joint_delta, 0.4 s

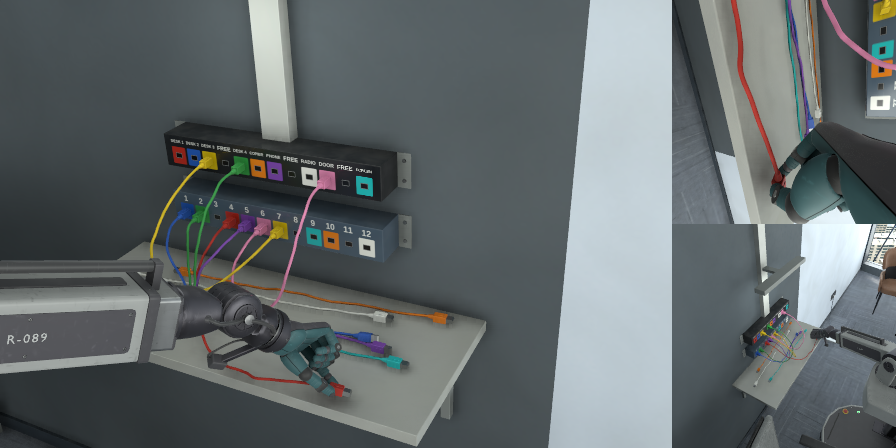R joints 25 69 19 -8 -26 -51, 578 -285 29, 3 -63 -77, 95 26 -18, 0, tips 15 38 122, 16 62 122, 7 33 70, -8 28 64, -17 31 57. Torso joints 688. Base. Camera -254 -810 820, 76 45 -46, 49 -87 -5

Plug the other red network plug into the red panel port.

R524557500633276328500t505522491i504478493m500500499r500500499l501500500
